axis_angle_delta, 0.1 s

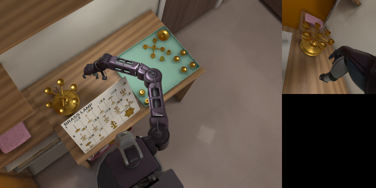R 586 -82 169, -7 5 -100, 56 83 0, 36, tips 13 6 104, 13 72 105, 5 37 62, -9 34 55, -18 33 50. Base. Camera -15 79 1688, 23 -22 -95, -54 -84 6

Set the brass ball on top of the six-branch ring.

position: -0.7 -5.6 0.0; rotation: 0.45 0.76 -0.48 3.2; gripper: 3.6; thumb: 0.0 0.0 0.0; index: 0.0 0.0 0.0; middle: 0.0 0.0 0.0; ring: 0.0 0.0 0.0; little: 0.0 -0.1 0.1
base: 0.0 0.0 0.0
